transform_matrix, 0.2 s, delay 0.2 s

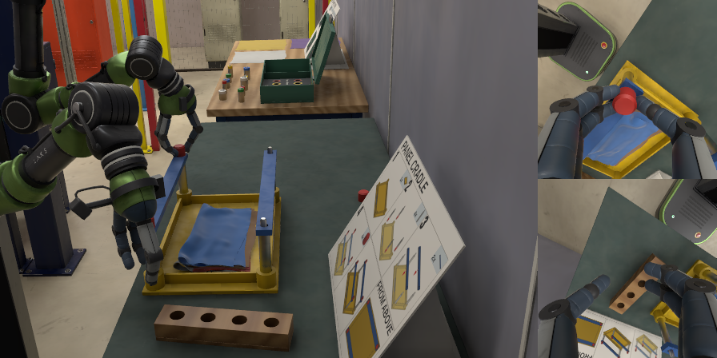R 421 -385 197, 0 0 -100, -59 81 0, 41, tips 0 -30 145, 12 29 147, -12 29 146. L 357 209 157, -4 -1 -100, 84 54 -4, 16, tips 0 16 143, 12 -17 145, -12 -17 146. Base. Camera 671 -1145 668, -7 91 -40, 100 6 -4
right matrix: -0.809 -0.588 0.005 0.421 -0.588 0.809 0.002 -0.385 -0.005 -0.001 -1.000 0.197; gripper: 0.041; thumb: 0.000 -0.030 0.145; index: 0.012 0.029 0.147; middle: -0.012 0.029 0.146
left matrix: -0.543 0.838 -0.043 0.357 0.839 0.544 -0.007 0.209 0.017 -0.040 -0.999 0.157; gripper: 0.016; thumb: 0.000 0.016 0.143; index: 0.012 -0.017 0.145; middle: -0.012 -0.017 0.146
base: 0.000 0.000 0.000

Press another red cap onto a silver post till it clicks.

right matrix: -0.809 -0.588 0.004 0.421 -0.588 0.809 0.002 -0.385 -0.005 -0.001 -1.000 0.198; gripper: 0.042; thumb: 0.000 -0.029 0.146
left matrix: -0.544 0.838 -0.044 0.357 0.839 0.544 -0.006 0.209 0.019 -0.040 -0.999 0.161; gripper: 0.001; thumb: 0.000 -0.006 0.133; index: 0.012 0.000 0.139; middle: -0.012 0.002 0.138
